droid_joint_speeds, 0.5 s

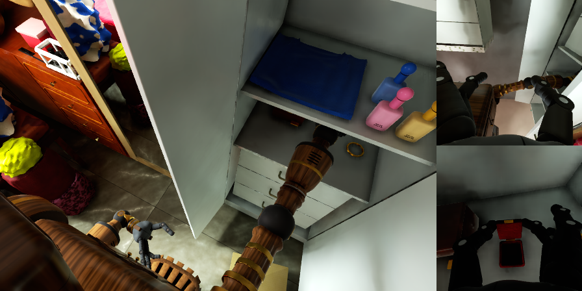R joints 67 8 30 4 -40 88, 943 -357 866, 83 -10 -54, -11 -99 0, 41, tips 0 -31 145, 23 78 145, 0 28 146, -23 78 145. L joints -25 5 90 -76 96 -27, 240 41 623, -2 -98 18, 100 -2 4, 79, tips 0 49 145, 23 -103 129, 0 -47 146, -23 -102 129. Torso joints 579. Camera 190 -212 1655, 46 22 -86, 46 -89 1

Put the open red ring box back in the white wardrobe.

[0.02, -0.01, -0.17, 0.00, 0.24, -0.01, 0.79, 0.000, 0.000, 0.000, 0.000, 0.000, 0.000, 0.000, 0.000, 0.000, 0.000, 0.000, 0.000, 0.00, 0.00, 0.00, 0.00, 0.00, 0.00, 0.37, 0.000, 0.000, 0.000, 0.000, 0.000, 0.000, 0.000, 0.000, 0.000, 0.000, 0.000, 0.000, 0.000]
